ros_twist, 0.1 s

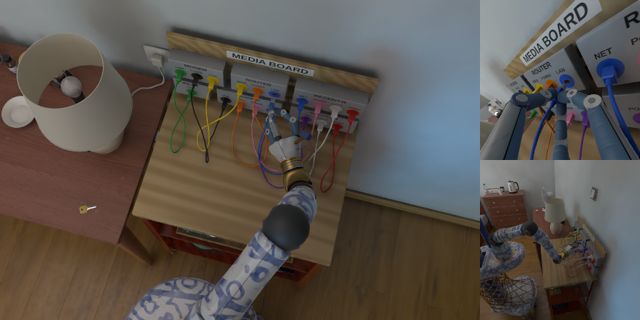R 701 -124 945, 92 39 4, 22 -43 -88, 5, tips 0 -14 146, 4 2 142, -11 9 146. Base. Camera 92 -105 2248, 33 4 -94, 12 -99 0

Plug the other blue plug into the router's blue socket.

twist: {linear: {x: 0.024, y: 0.001, z: 0.006}, angular: {x: 0.07, y: 0.17, z: -0.22}}
gripper: {position: 0.000}
thumb: {thumb_x: 0.000, thumb_y: 0.000, thumb_z: 0.000}
index: {index_x: 0.000, index_y: 0.000, index_z: 0.000}
middle: {middle_x: 0.000, middle_y: 0.000, middle_z: 0.000}
cmd_vel: {linear: {x: 0.000, y: 0.000}, angular: {z: 0.00}}
